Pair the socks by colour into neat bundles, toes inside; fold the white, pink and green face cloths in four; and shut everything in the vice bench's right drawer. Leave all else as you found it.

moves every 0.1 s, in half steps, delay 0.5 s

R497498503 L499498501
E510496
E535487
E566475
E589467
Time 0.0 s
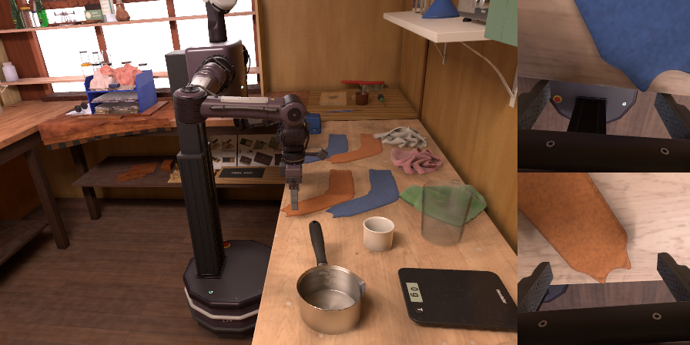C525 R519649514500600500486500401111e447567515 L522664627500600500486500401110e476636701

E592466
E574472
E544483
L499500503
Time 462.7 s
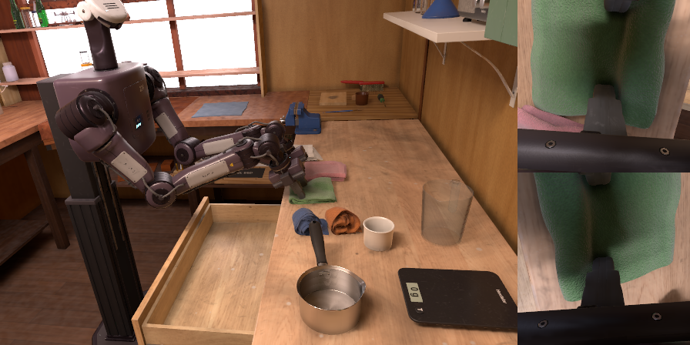C525 R525656531547588507588455485000e414629511 L530656552542588479412545514000e424630591

hold
hold
hold
hold
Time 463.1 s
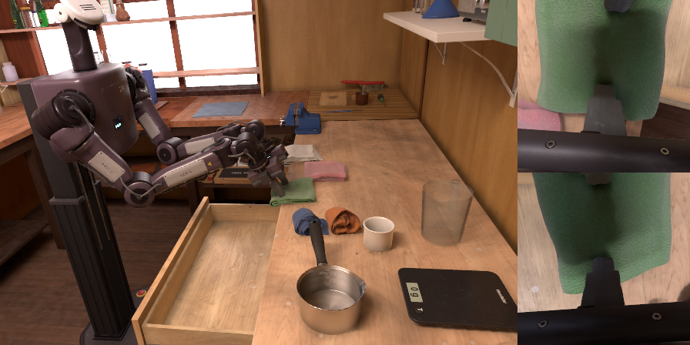C525 R509654533547588507587454485000e399629514 L514655555543588479412546514000e410630594

hold
hold
hold
hold
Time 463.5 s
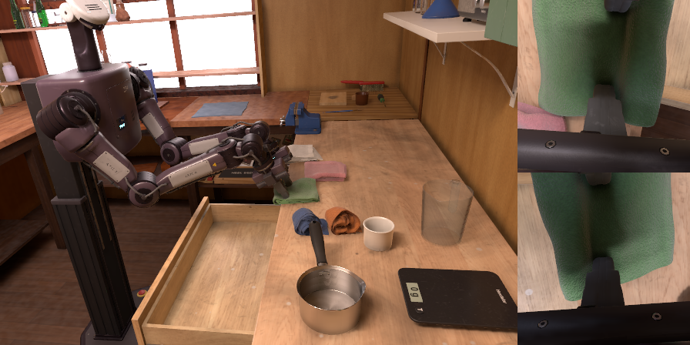C525 R513655533547588507588454485000e400629514 L517655554542588479412546515000e411630593

R498496501 L498496501
R500492500500500500510 L500492500500500500510
R501486497500500500507 L503486501500500500507
R503480497500500500511 L504480501500500500511
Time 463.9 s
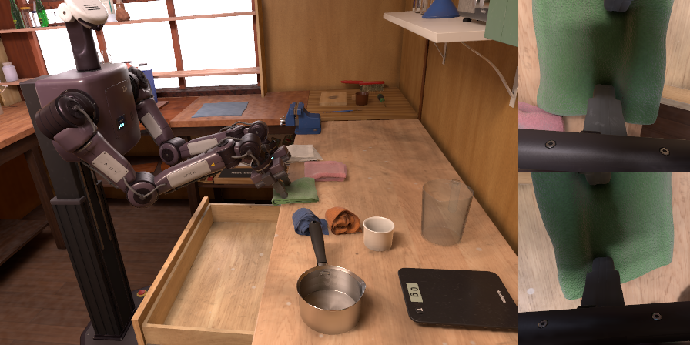C525 R512655533547588507588454485000e400629514 L517656554542588479412546515000e410630593

R505476496 L504476501
R505476496500500500521 L503476503500500500519
R503478497 L504478505
R502480495500498500500 L504480505497502499500
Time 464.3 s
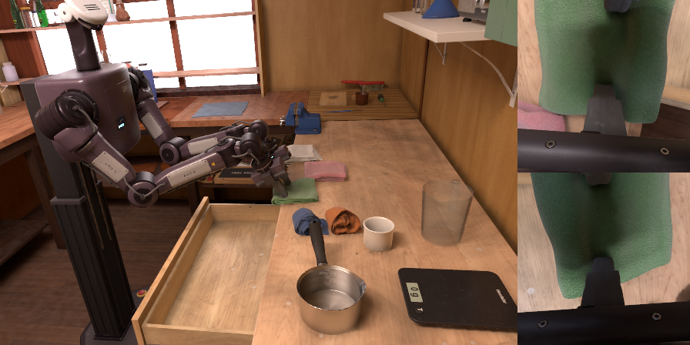C525 R512654533547588507588455485000e401629514 L517654554542588479412545515000e411630593

R502486495 L501486502
R500494500e504498494 L497494499500500500500
Re502500489
R497498499502500499513 L498500501500500500512
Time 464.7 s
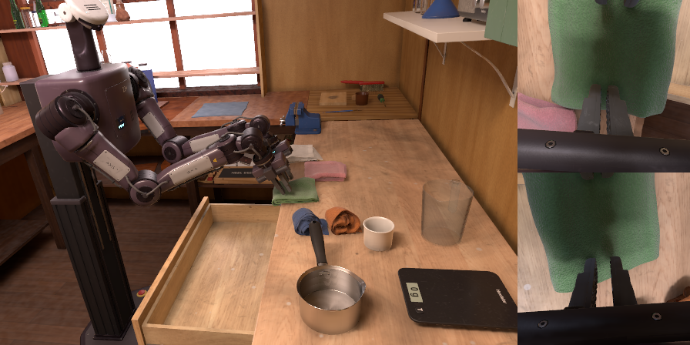C525 R514649532546588507588455485022e403627513 L518649555542588479412545514020e413628594

R499494496 L499494503
R501488496502500499500e508496497 L499488504498502501500
R501488496502498499500e507494495 L502486506
R499494496 L501492502497500499500e505496502
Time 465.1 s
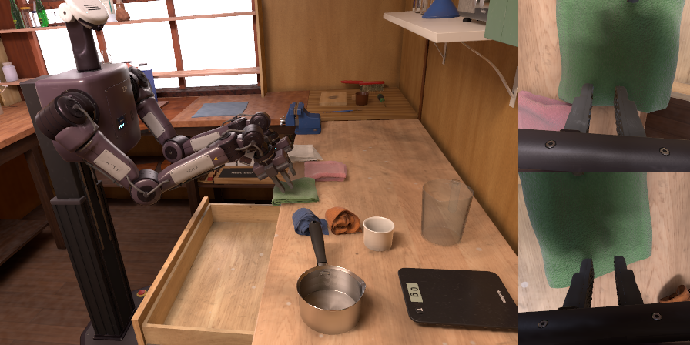C525 R514648532546588507588455486022e404627512 L519648555542588478412545515022e414628593

Le503500508
hold
R498496501502500499512 L499496503498500501512
R501492496 L499492503e509496501
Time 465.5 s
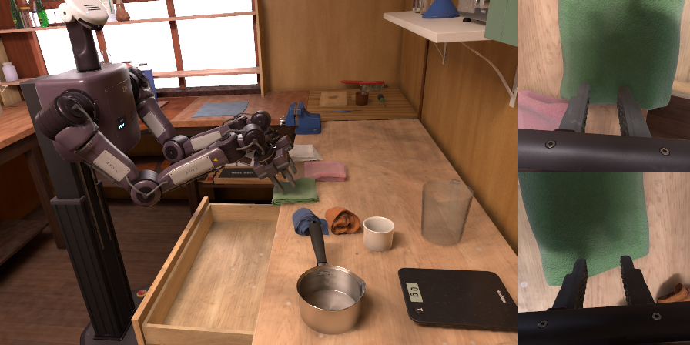C525 R515646531547588508588455485035e404627511 L519647556541588477412545515034e414628593

R502488493504498499516 L499488504498502501504e509496501
R502490495 L500490506e508494497
R499494498 L499494503498502501500e504494494
Le505496496
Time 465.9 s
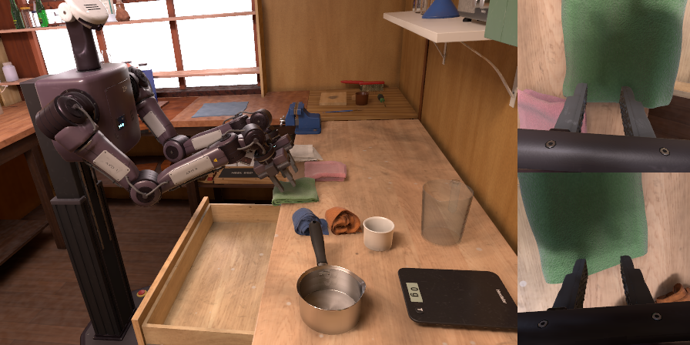C525 R515646530547588510588455486035e404627511 L519646556542588476412546514046e414628594

hold
hold
hold
hold
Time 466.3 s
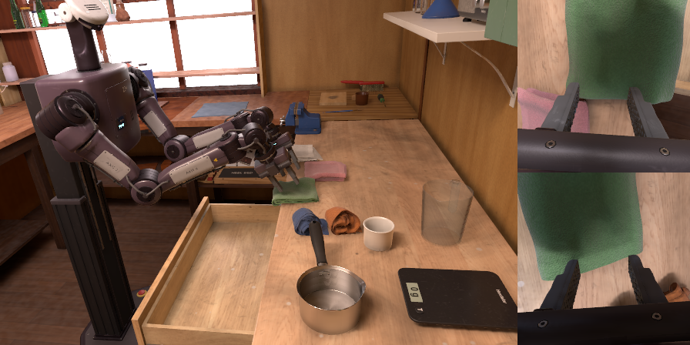C525 R516644529547587511588455486051e404627512 L520644557541588475412545515050e415627594

hold
R494498500499500498503 L493498498499500496503
R488498502500500494510 L489498498498498494511
R478498504498500488500 L480498497498498488500
R470498505496502484516 L471498498498500484510e467526525
R468500505496502482500 L467500497499500481500e463526533
R469502507496500482504 L469500496498498482503e463524533
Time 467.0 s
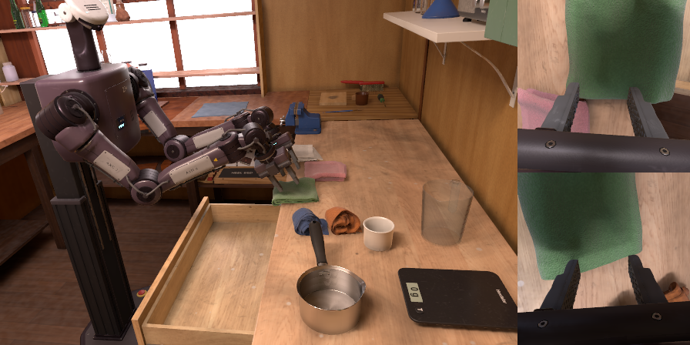C525 R516644529547587511588455486051e404627512 L520644557541588474412545515050e415627593

R470502507496500482500 L471500496498500482500e462522531
R470502505498502482500 L472502500498500482500
R470502505498500482500 L471504502498500482500
R470504505496500482500 L471504502496500482500
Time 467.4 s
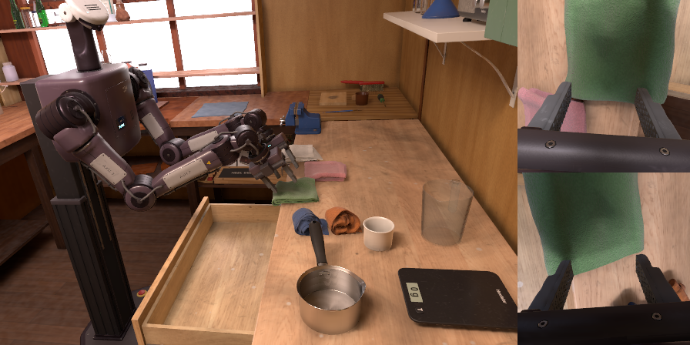C525 R511644530555583509583446486067e396632508 L515644556550583473417554514066e406633599

R472510504496500482500 L473508501496500482500
R474516503498500482500 L474516503498500482500
R474520503498500482500 L474520503498500482500
R474522503498500484500 L474522503498500482500
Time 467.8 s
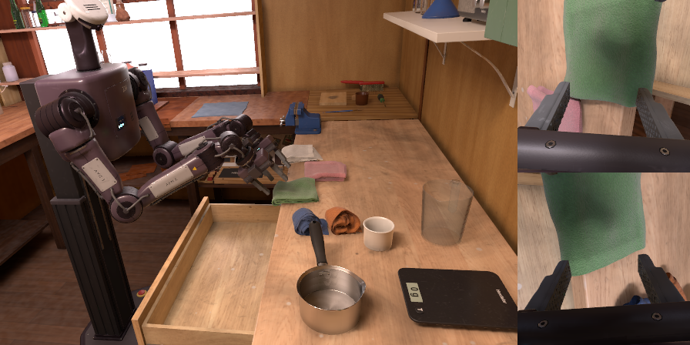C525 R504645531566574507575435487071e386637499 L509645556561574472425566512069e397638607

R482516502498500488500 L480516503497500486500
R488510502499500492500e488502491 L488510502499500492500
R494504500 L494504500
hold
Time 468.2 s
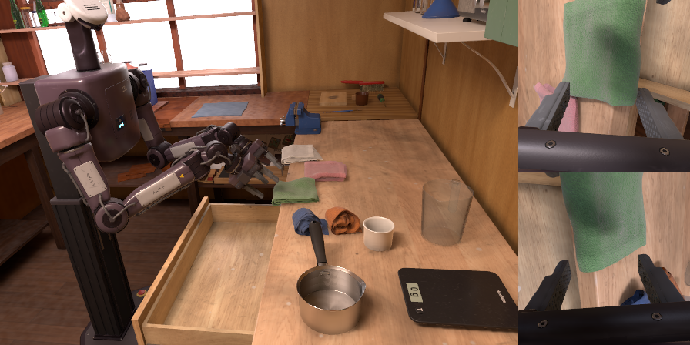C525 R498648532576565505565425489071e379637487 L503648556571564471435576510069e389640618

hold
hold
hold
R499498503
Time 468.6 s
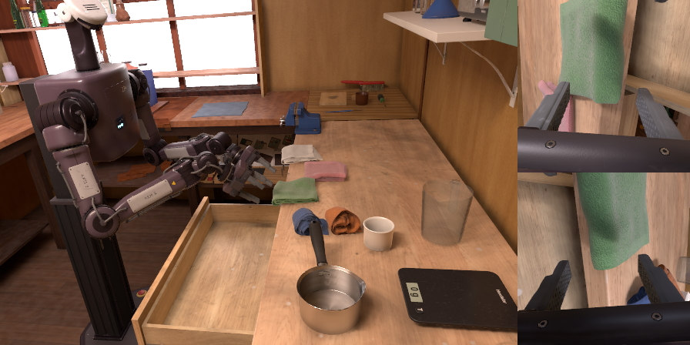C525 R495651533581558504558419490071e376637483 L500651557576558470442581509069e385641623

R501498504
hold
R498498501
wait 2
R497504499497500499500 L500502500499500498500
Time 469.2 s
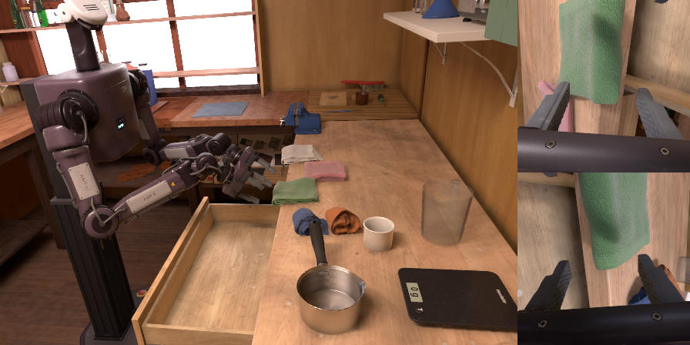C525 R495651533581558504558419490071e376637483 L499651557576558470442581509069e385641623

R496508499497500497500 L499508498
R496516501496502495500 L497516497501498496500
R499522504497502492500 L499522496501498491500
R501524504497502491500 L499526496501498491500
R503524503495504493500 L502524495500496494500
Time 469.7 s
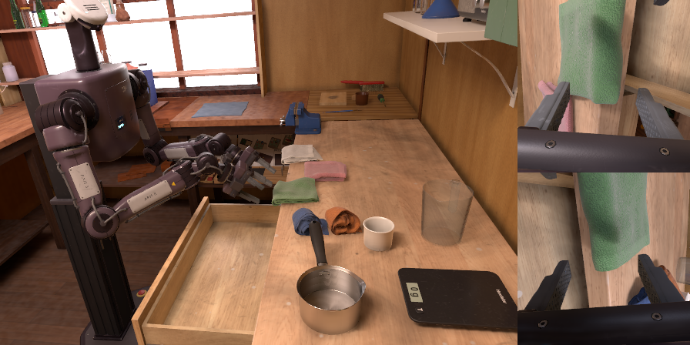C525 R495651533581558504558419490071e377637483 L500651557576557470443581509069e385641623

R511516502 L511516496
R521508499 L521506494
R526502497 L526502497
R526500497 L526502497
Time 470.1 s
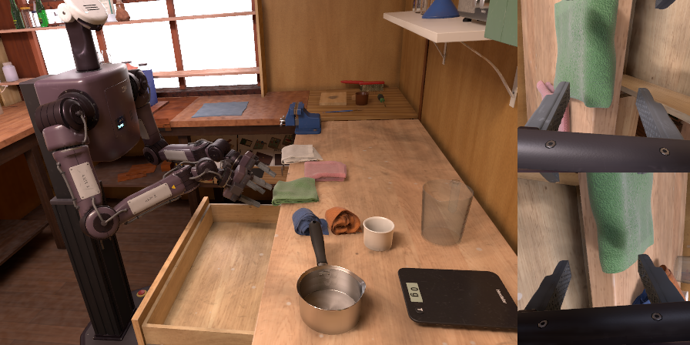C525 R495656534584554501554416492071e377637482 L500656556579554471446584509069e385641625

R526500497 L525500497
R524498496 L523498498
R516498498 L518498498
R508498499 L510496498
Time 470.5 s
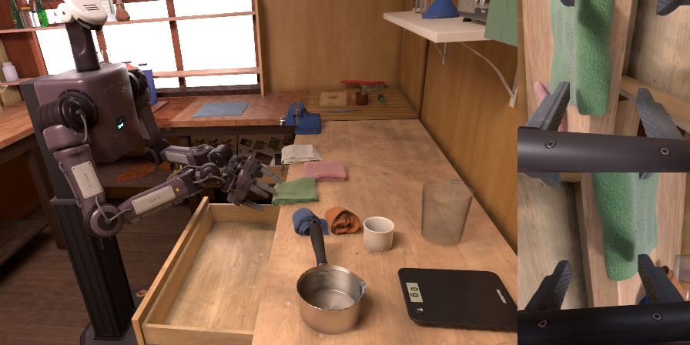C525 R499659533585553499552415492071e379637483 L504659555580553472447585508069e387640624

R504498501 L502498499
R500498500
hold
hold
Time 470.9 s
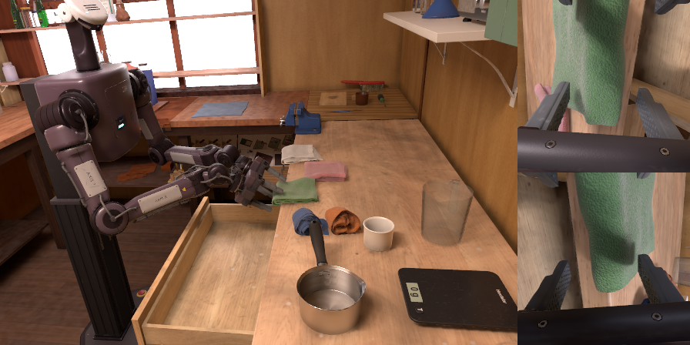C525 R505659533585553500553415492071e383636485 L510659554580553472447585508069e392640621

hold
hold
hold
R497500499
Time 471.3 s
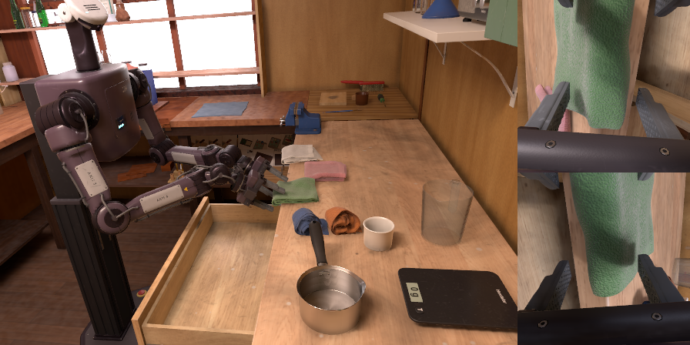C525 R506659533585553500552415492071e383636486 L510659554580553472447585508069e392640621

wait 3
R500492500502500499486 L503492501501500497487
R504486501502500499472 L504488501503500497473
R506486500 L504488501
R504488501500500500460 L504490499500500500461
R503492501 L504492499
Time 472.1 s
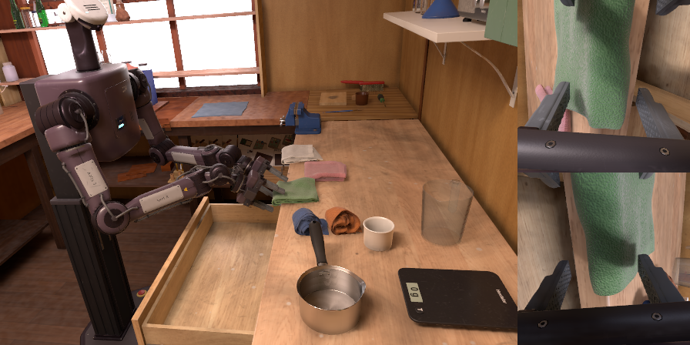C525 R506659532585553500553415492071e383636486 L510659554580553472447585508069e392640621

R503494501499500498460 L504494499500500500473
R502496499499500498470 L502494499
R502496499 L502496499
hold
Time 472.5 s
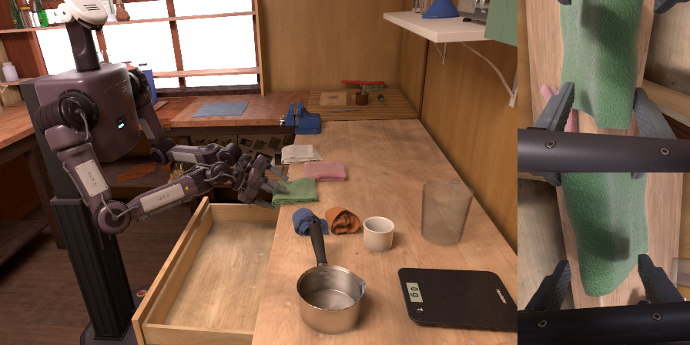C525 R507657532585553500552415491070e384636486 L512657554581552473448585509053e393639621

hold
R498498501500500500490 L498498501500500500490
hold
hold
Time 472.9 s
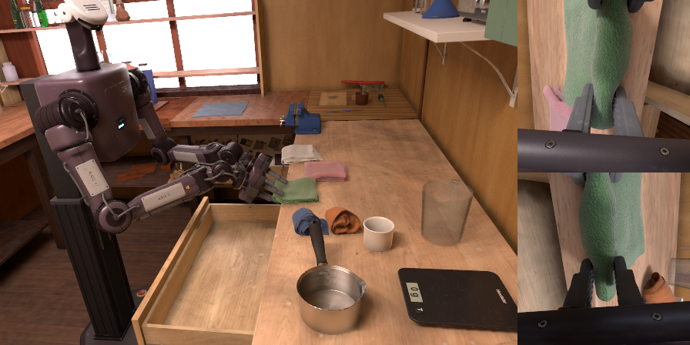C525 R508656532585552500552415491020e385636486 L513656554581552473448585509019e395639620

hold
R497500499500500500494 L498498501500500500493
R497500499500500500494
R497498499500500500495 L498498501500500500494
